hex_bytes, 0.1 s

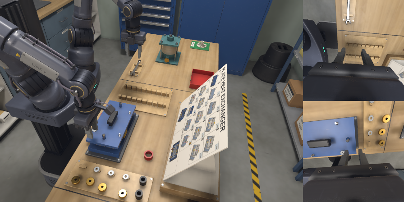R -195 620 503, 0 100 0, -24 0 -97, 31. L -69 554 954, 0 100 0, 97 0 -24, 50. Base. Camera 756, 3 67 74, 100 -4 0

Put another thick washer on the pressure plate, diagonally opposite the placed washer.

8728F882F8068157FFB888008008008008008008BF800800800
